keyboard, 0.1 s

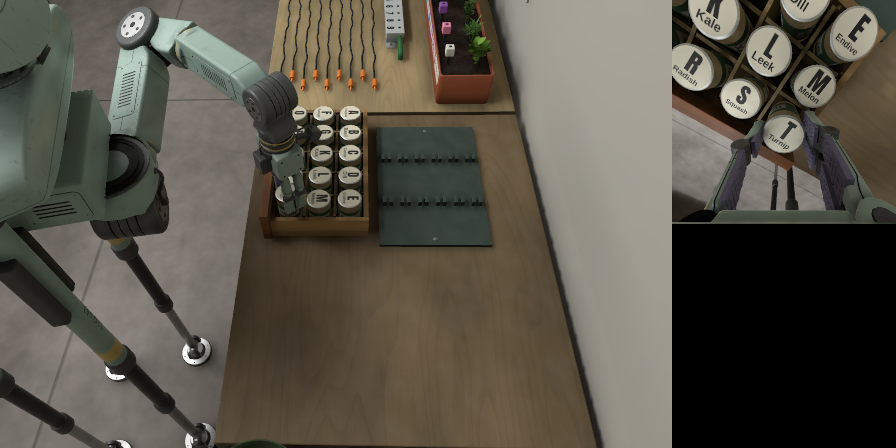R -124 834 668, 1 100 0, 54 -1 -84, 46. Base. Camera 930, -3 82 58, 100 3 0

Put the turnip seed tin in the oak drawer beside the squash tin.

> f4 x4
